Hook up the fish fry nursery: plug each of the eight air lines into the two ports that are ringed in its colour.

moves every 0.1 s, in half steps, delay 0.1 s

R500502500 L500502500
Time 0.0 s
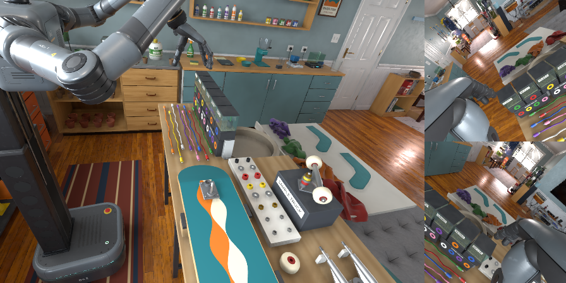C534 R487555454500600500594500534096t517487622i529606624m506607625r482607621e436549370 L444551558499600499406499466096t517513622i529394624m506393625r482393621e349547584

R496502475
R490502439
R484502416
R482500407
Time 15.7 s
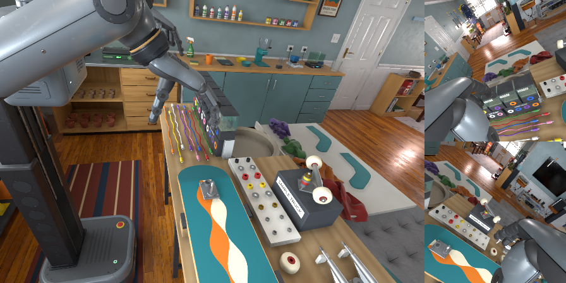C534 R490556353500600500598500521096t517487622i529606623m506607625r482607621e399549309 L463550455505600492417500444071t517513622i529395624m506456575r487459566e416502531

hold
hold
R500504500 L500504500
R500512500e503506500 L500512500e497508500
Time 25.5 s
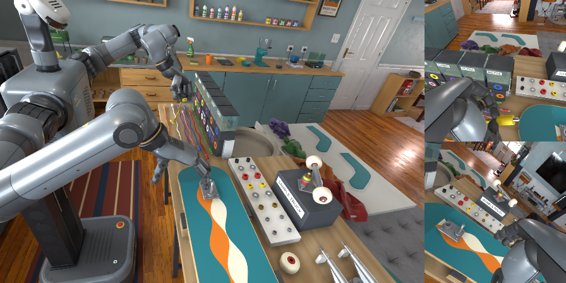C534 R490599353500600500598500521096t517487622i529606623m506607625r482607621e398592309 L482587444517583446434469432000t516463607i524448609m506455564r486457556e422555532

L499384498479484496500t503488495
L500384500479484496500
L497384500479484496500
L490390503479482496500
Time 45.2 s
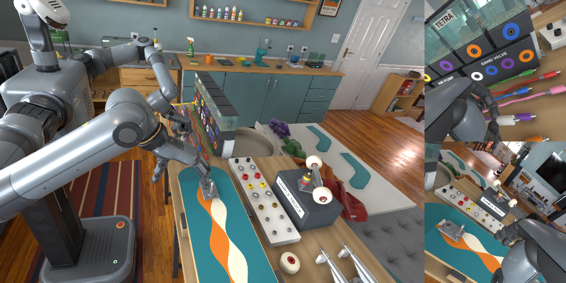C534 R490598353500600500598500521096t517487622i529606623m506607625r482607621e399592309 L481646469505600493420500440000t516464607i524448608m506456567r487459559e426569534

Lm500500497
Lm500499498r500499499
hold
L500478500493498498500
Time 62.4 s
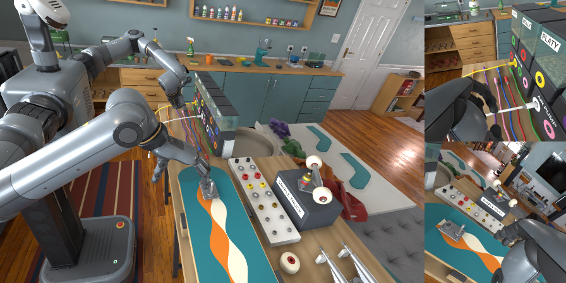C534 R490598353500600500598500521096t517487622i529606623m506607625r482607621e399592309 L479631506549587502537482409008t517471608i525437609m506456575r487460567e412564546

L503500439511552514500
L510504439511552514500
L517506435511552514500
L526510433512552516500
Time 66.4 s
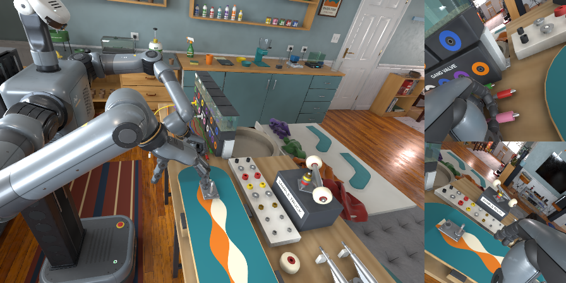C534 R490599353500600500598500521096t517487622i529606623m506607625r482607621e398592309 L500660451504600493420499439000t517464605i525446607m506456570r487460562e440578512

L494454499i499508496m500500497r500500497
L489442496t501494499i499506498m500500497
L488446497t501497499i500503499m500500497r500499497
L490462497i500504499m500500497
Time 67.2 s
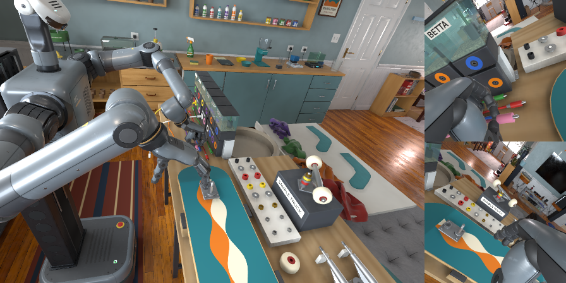C534 R490599353500600500598500521096t517487622i529606623m506607625r482607621e398592309 L498645450505600493420499439000t516464607i525446609m506455564r487458557e437570514

L494452499486496498500
L489402499472492497500
L487380500466488496500t502495498i500505497r500499500
L486382501465488497500t502493498i500506497
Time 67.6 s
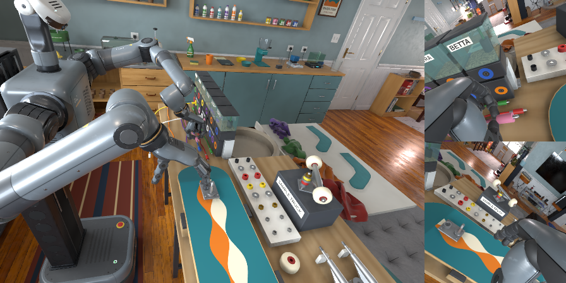C534 R490599352500600500598500521096t517487622i529606623m506607625r482607621e398592309 L497635450506598483422494437000t516464607i525446609m506455563r487458557e434566519

L486382498465488497500t502492497i500507496
L488386497468488498500t502491496i499508495
L488386497470488498500t502490496i499510495
L486386496472488497500t502489495i499511494e470464516
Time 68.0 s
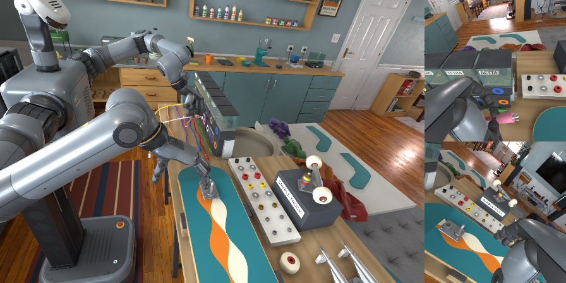C534 R490599353500600500598500521096t517487622i529606623m506607625r482607621e398592309 L494605448512589457429477433000t517463607i525446608m506455563r486457557e427560529

L483384495475486497500t502491496i499509495
L481384495478486497500
L481386495479486496500t502495498i499505497r500500499
L482388494479484496500
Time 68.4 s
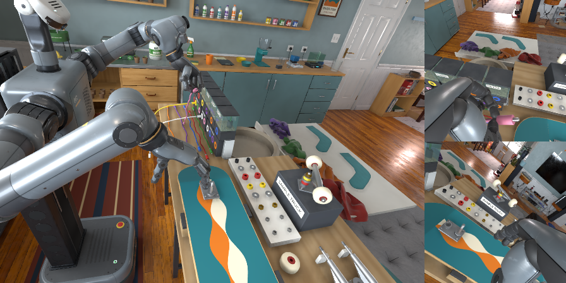C534 R490598353500600500598500521096t517487622i529606623m506607625r482607621e399592309 L491579447519580443435466432000t516463607i524447609m506455563r486457557e421553532

L482388496479484496500
L479388496479484496500
L473394498480482498500
L467404500483480498500
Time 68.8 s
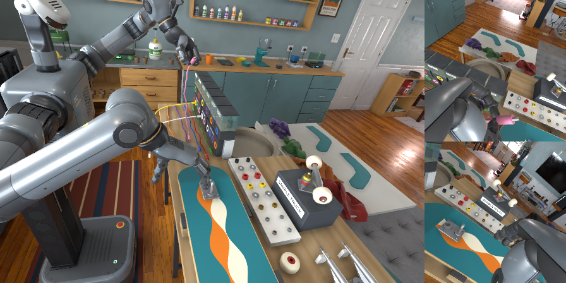C534 R490599353500600500598500521096t517487622i529606623m506607625r482607621e398592309 L487553446529569434443457430000t516463607i525446609m506455563r486457556e417546530

L453422509484476500500
L435442518487472500500t502494497i499507496
L416466529490468503500t503493497
L403484536494464505500t503491496i499509495e449474520
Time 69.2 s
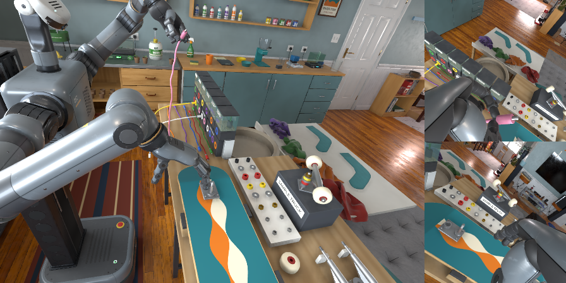C534 R490599353500600500598500521096t517487622i529606623m506607625r482607621e398592309 L475537448542562434457449425000t516463607i525446609m506455563r486457556e412540530

L402502544496464508500t503490496i499510494e447480524
L410520551499464508500t503489495i499511493e447490529
L428538560501466507500e438496534
L445552569501468507500e437506540
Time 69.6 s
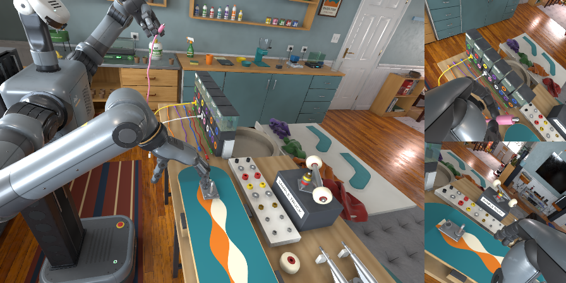C534 R490598353500600500598500521096t517487622i529606623m506607625r482607621e398592309 L456538459556562446481445418000t516462607i524447609m506455563r486457556e401536536

L460566578503472508500t503489495e445522543
L471576582503474508500e448534544
L477582584505476506500e445538543
L480582585505476506500
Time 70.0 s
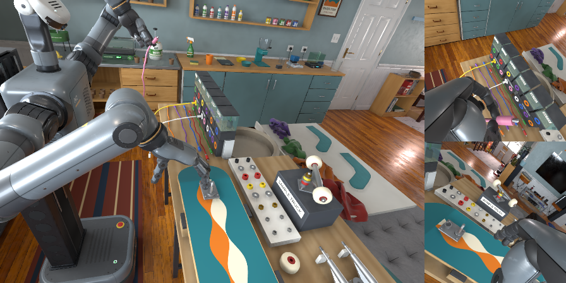C534 R490599353500600500598500521096t517487622i529606623m506607625r482607621e398592309 L448553477564565459501446416000t515462607i524447609m506455563r486457556e387541546

L482582583505476506500
L480582585506476508500
L480582585505476506500
L482582583505476506500
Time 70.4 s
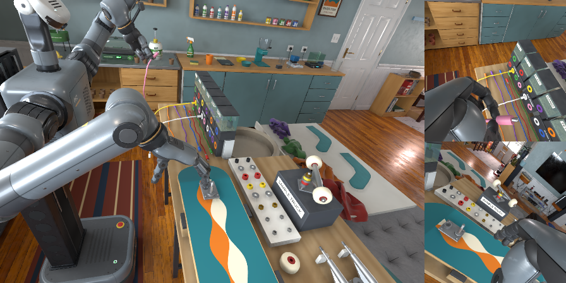C534 R490598353500600500598500521096t517487622i529606623m506607625r482607621e398592309 L444570496567569474519450416000t515462607i524447609m506455563r486457556e373551554

L483582582505476506500
L484582579505478506500
L492582573508480507500
L503584564508480507500
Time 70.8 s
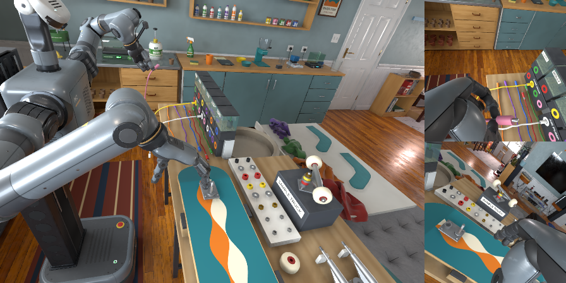C534 R490598353500600500598500521096t517487622i529606623m506607625r482607621e398592309 L441586512568572486533453418000t515462607i524447609m506455563r486457556e357559556

L519586549506482508500
L531588536507486509500
L542592528509490508500
L549592523509492508500
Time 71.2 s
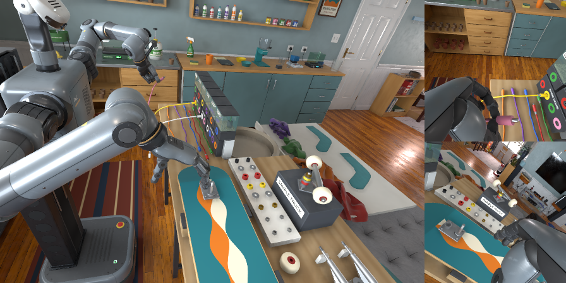C534 R490598353500600500598500521096t517487622i529606623m506607625r482607621e398592309 L444605524565576498546460421000t515462607i524447609m506455563r486457556e357561557

L552590517510492510500
L552590515510492510500e598514504
L555588515508492507500e590516498
L556582516507492505500
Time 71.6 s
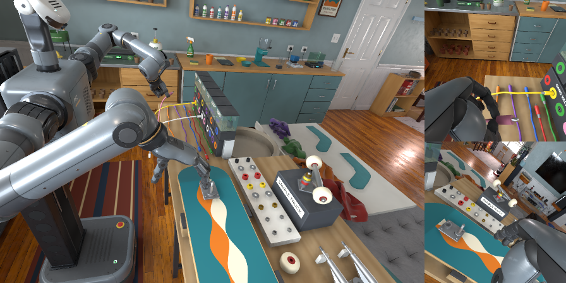C534 R490598353500600500598500521096t517487622i529606623m506607625r482607621e398592309 L454625529559580508553469421000t515462607i524447609m506455563r486457556e376564559

L555576518505494506500
L555570518504496505500
L558562518
L555556518
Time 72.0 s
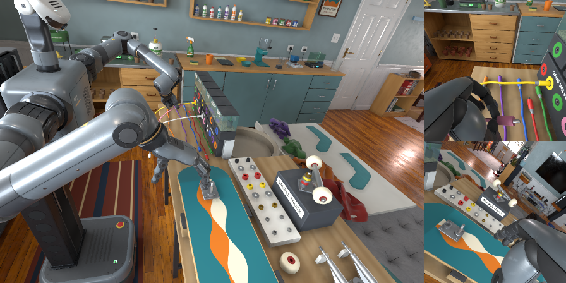C534 R490598353500600500598500521096t517487622i529606623m506607625r482607621e398592309 L468643533555583514558475423000t515462607i524447609m506455563r486457556e392570557

L549548517499500498500
L542540515499498498500
L532528511
L518518506
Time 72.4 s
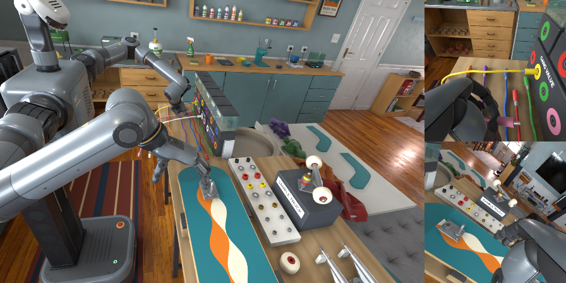C534 R490598353500600500598500521096t517487622i529606623m506607625r482607621e398592309 L477652537555582514559474423000t515462607i524447609m506455563r486457556e401575555

L507508502
hold
hold
hold
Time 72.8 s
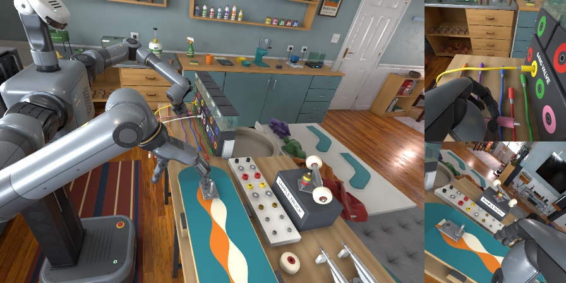C534 R490598353500600500598500521096t517487622i529606623m506607625r482607621e398592309 L480655537555582514559474423000t515462607i524447609m506455563r486457556e403577554

hold
hold
hold
hold
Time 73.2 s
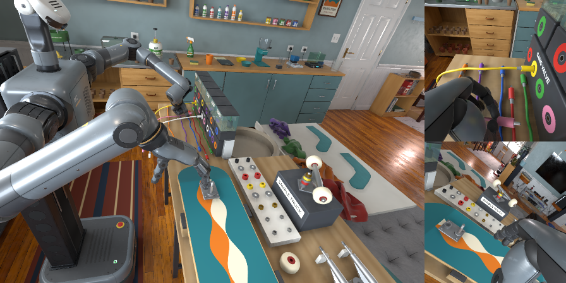C534 R490599353500600500598500521096t517487622i529606623m506607625r482607621e398592309 L480654537555582514559474423000t515462607i524447609m506455563r486457556e403577554

hold
hold
hold
hold
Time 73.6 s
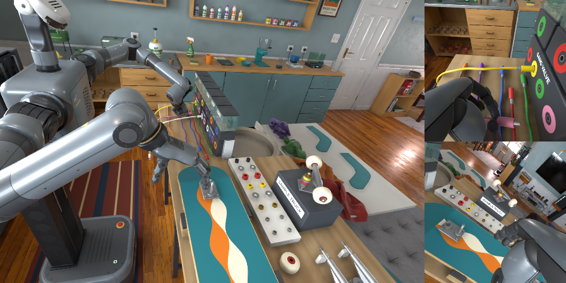C534 R490598353500600500598500521096t517487622i529606623m506607625r482607621e398592309 L480654537555582514559474423000t515462607i524447609m506455563r486457556e403577554

hold
hold
L519502508492490499500
L537500511486480498500
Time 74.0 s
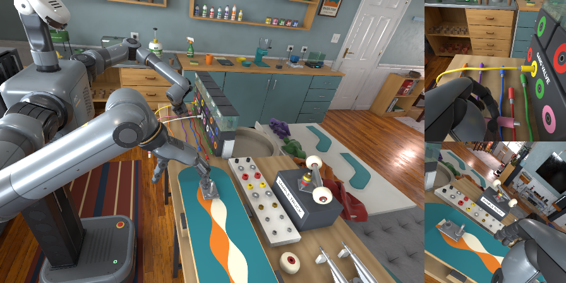C534 R490598353500600500598500521096t517487622i529606623m506607625r482607621e398592309 L480654537555582514559474423000t515462607i524447609m506455563r486457556e403577554

L537500511488480497500
L527502509490484497500
L518502506
L511500504
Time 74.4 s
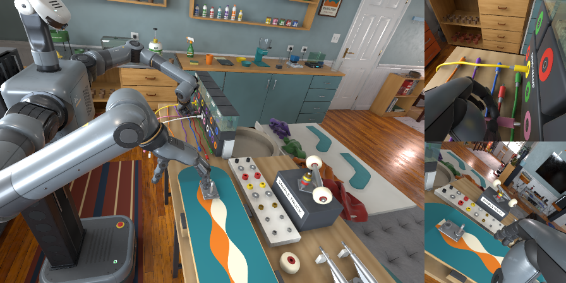C534 R490599353500600500598500521096t517487622i529606623m506607625r482607621e398592309 L487654540554583514569466436000t515462607i524447609m506455563r486457556e407579553

L510502503
L510500503
L506492501
L502484499
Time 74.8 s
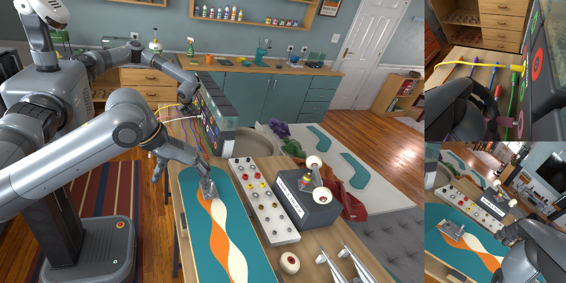C534 R490598353500600500598500521096t517487622i529606623m506607625r482607621e398592309 L489654540554583514569466436000t515461607i524447609m506455563r486457556e408579552

L499482498
L500482500
L503486500
L504492499
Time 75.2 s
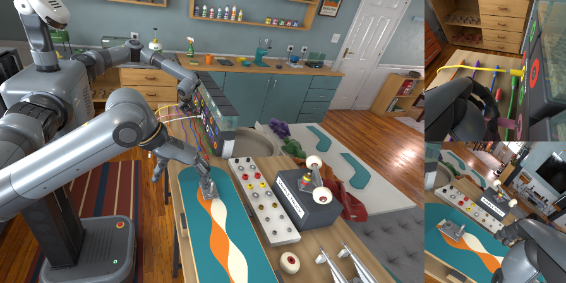C534 R490598353500600500598500521096t517487622i529606623m506607625r482607621e398592309 L488650540554583514569466436000t514461607i524447609m506455563r486457556e407578552

L506496498
hold
hold
hold
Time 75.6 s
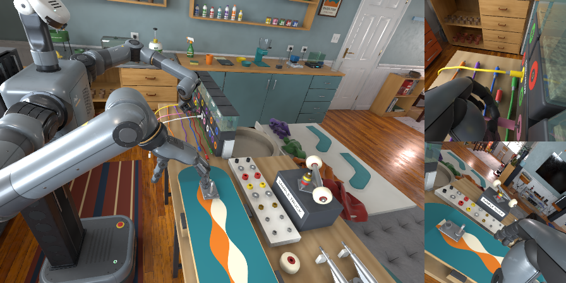C534 R490598353500600500598500521096t517487622i529606623m506607625r482607621e399592309 L488650540554583514569467436000t514461607i525446609m506455563r486457556e407577552

L506498498
hold
hold
hold
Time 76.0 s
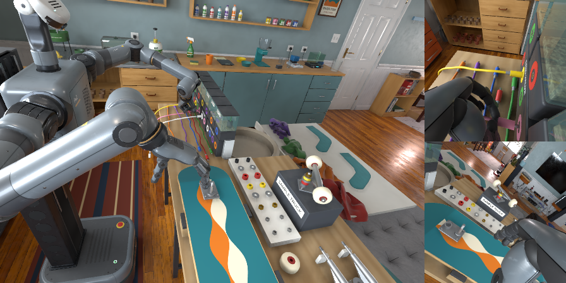C534 R490598353500600500598500521096t517487622i529606623m506607625r482607621e399592309 L488649540554583514569467436000t514461607i525446609m506455563r486457556e407577552

hold
hold
hold
hold
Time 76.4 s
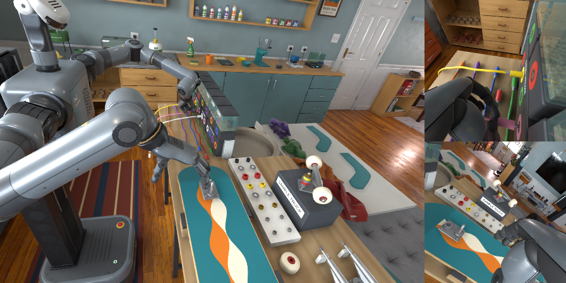C534 R490598353500600500598500521096t517487622i529606623m506607625r482607621e398592309 L488649540554583514569467436000t514461607i525446609m506455563r486457556e407577552

hold
hold
hold
hold
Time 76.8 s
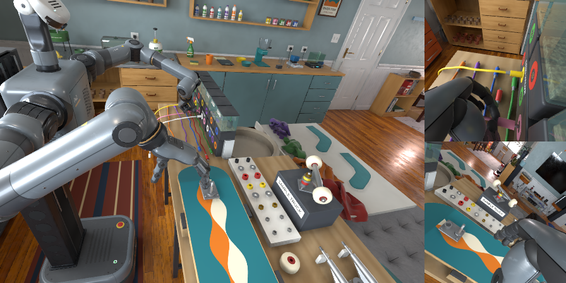C534 R490598353500600500598500521096t517487622i529606623m506607625r482607621e398592309 L488649540554583514569467436000t514461607i525446609m506455563r486457556e407577552

hold
L510496497
L513496494
L519496495
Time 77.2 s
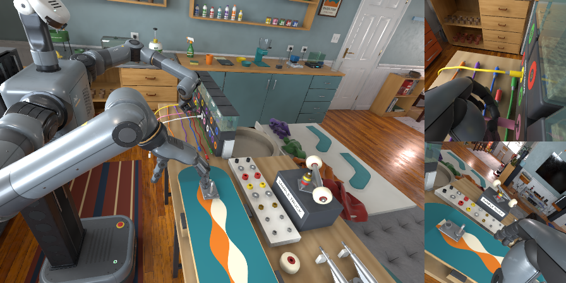C534 R490598353500600500598500521096t517487622i529606623m506607625r482607621e398592309 L489649540554583514569467436000t514461607i525446610m506455563r486457556e407577552

L524498499
L527500499t505490495i499514492
L526504500
L522502498
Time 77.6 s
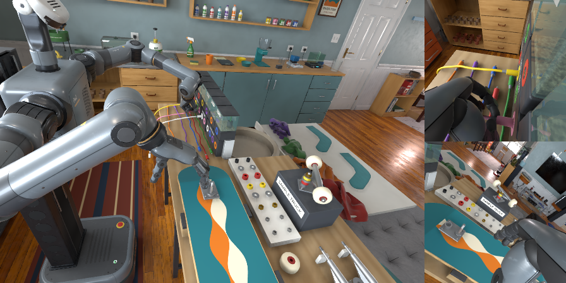C534 R490598353500600500598500521096t517487622i529606623m506607625r482607621e399592309 L491649540553583515569467436000t514459606i525444610m506455563r486457556e409578551

L520500499
L510500500
R507506499e500490500 L503502498
Re500490500 L498502497
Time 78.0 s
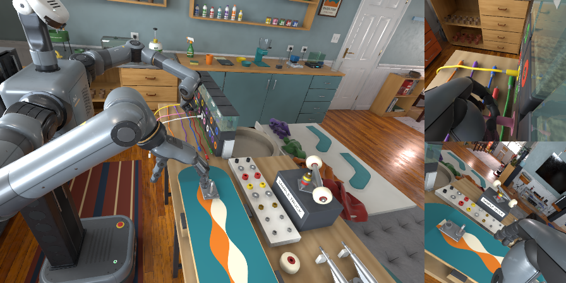C534 R490598353500600500598500521096t517487622i529606623m506607625r482607621e399592309 L491649540554583515569466436000t514459606i525445611m506455563r486457556e409578551

L495502497e496488501
L495502497
hold
R500504500 L496502495
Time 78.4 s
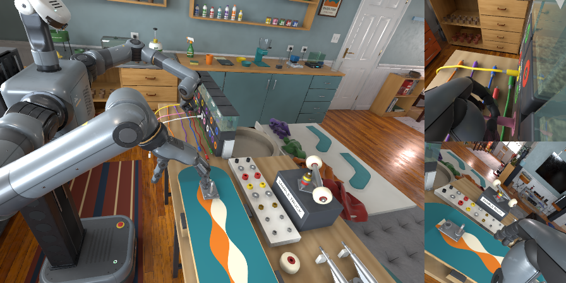C534 R490598353500600500598500521096t517487622i529606623m506607625r482607621e398591309 L491649540554583514569466436000t514460607i525445611m506455563r486457556e409576551

L496502495500500500500
hold
hold
hold
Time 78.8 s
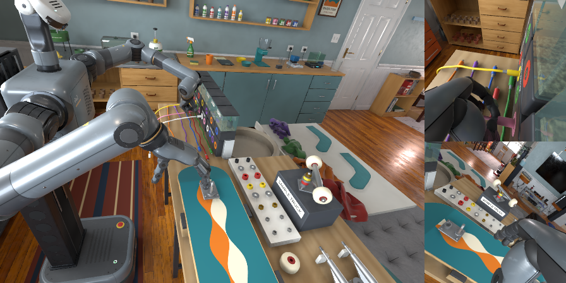C534 R490599353500600500598500521096t517487622i529606623m506607625r482607621e398591309 L490649540554583514569466436000t514460607i525446611m506455563r486457556e408576551

hold
hold
hold
hold
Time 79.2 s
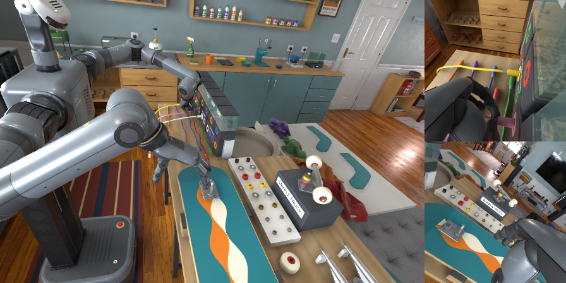C534 R490599353500600500598500521096t517487622i529606623m506607625r482607621e398591309 L490649540554583514569466436000t514460607i525446611m506455563r486457556e408576551

hold
hold
hold
hold
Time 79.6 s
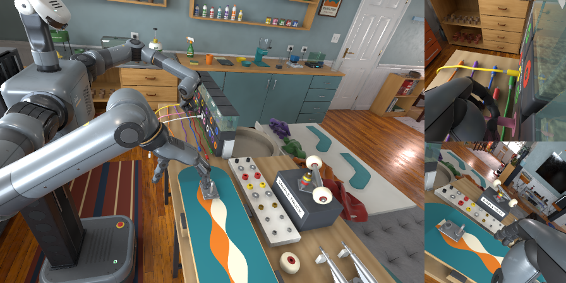C534 R490599353500600500598500521096t517487622i529606623m506607625r482607621e398591309 L490649540554583514569466436000t514460607i525446611m506455563r486457556e408576551

hold
hold
hold
hold
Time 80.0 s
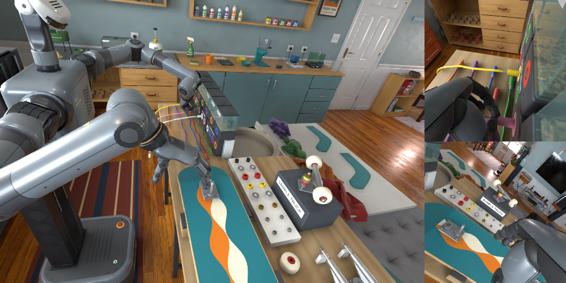C534 R490599353500600500598500521096t517487622i529606623m506607625r482607621e398591309 L490649540554583514569466436000t514460607i525446611m506455563r486457556e408576551

L500502497t504491495i499512491m500500501r500500501
L505500496t504498498i500504495m500501505r500501505
R499502498 L503496498t503507501i500495498m500499507r501504507
L498486497t503510501i501492499m500501509r500503507
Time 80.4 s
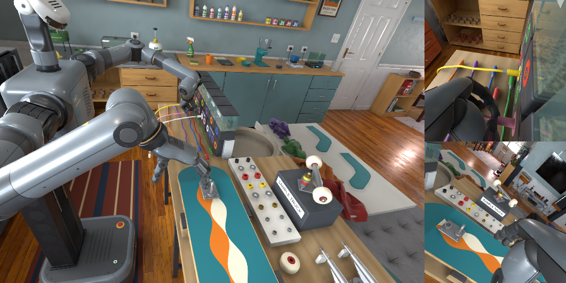C534 R490599353500600500598500521096t517487622i529606623m506607625r482607621e398591309 L491649540554583514569466436000t514460607i525445610m506455565r486458557e409577551

L485474497t503511501i501492499m500501507r500501508
L472464497i501494500r500499507
L463458496t500502500i500498500m500500502r500499503
L457456494
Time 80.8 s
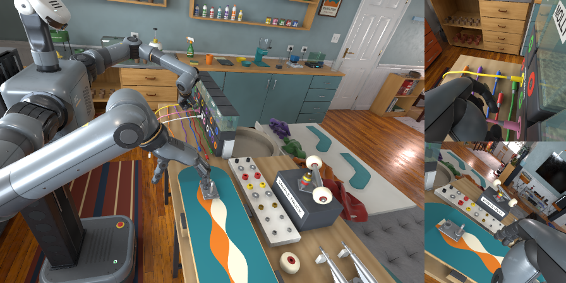C534 R490599353500600500598500521096t517487622i529606623m506607625r482607621e398591309 L487642539554583514569466436009t517472607i526436609m506457574r487460568e406574553

L453458492t500499500i500501500r500500499
L455462492
L467472493
L478486495
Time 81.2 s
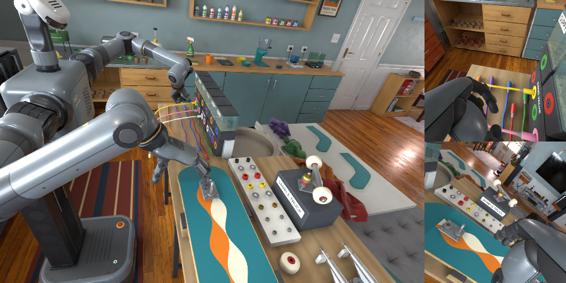C534 R490599353500600500598500521096t517487622i529606623m506607625r482607621e398591309 L477633537555583514568466435008t517471607i525437609m506456575r487460567e397569556

R500502500 L489496499
hold
hold
hold
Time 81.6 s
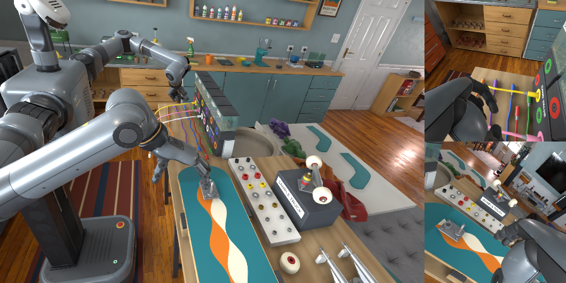C534 R490599353500600500598500521096t517487622i529606623m506607625r482607621e398592309 L475631537554583514569466436008t517471607i525437609m506456575r487460567e395568556

hold
hold
hold
L500500474504520505500t500506500i501494500
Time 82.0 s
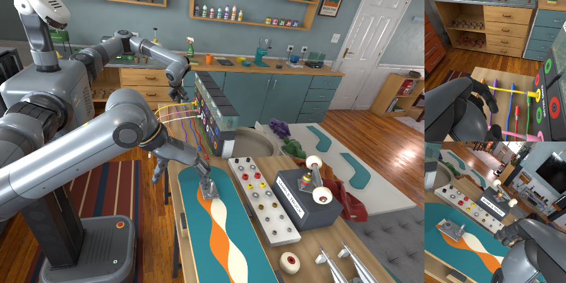C534 R490599353500600500598500521096t517487622i529606623m506607625r482607621e398592309 L475631537554583514569466436008t517471607i525437609m506456575r487460567e395568556

L499498447509540511500t500511501i501489500
L500498436512548511500t500515503i501484503
L502498435512548511500t499517510i501483510
L502498438512546511500t499516514i501483515
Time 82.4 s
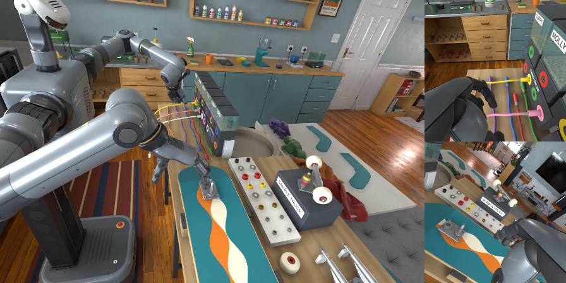C534 R490599353500600500598500521096t517487622i529606623m506607625r482607621e398592309 L475631526551586505549475417027t517483610i527423611m506456575r487460567e397568555

L500500439510546513500t500519512i501486512
L502500438510546513500t500518506i501487506
L505502435512548511500t501515500i501488501e526486482
L512504434512548511500i501491498
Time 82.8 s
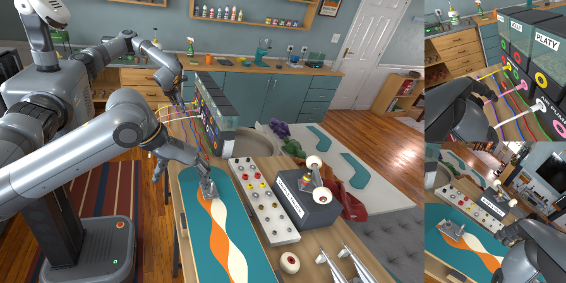C534 R490599353500600500598500521096t517487622i529606623m506607625r482607621e398591309 L475630512543590495519486403061t516506623i528402626m506456575r487460567e402567553

L519506434510546513500
L525510432510546513500
L531512430512548511500t500501500
L535514429512548511500
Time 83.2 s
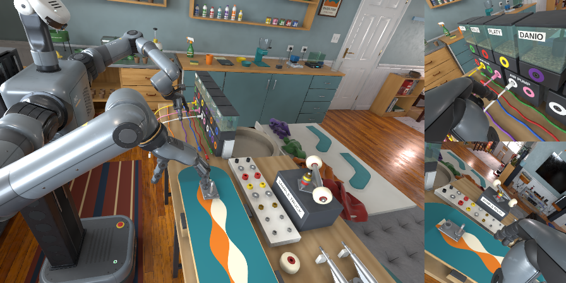C534 R490599353500600500598500521096t517487622i529606623m506607625r482607621e398592309 L479632496531594489484494402068t517512622i529399625m506456575r487460567e410566548

L535514429510546513500
L538514429510546513500
L537514430510546510500
L535516431509548511500
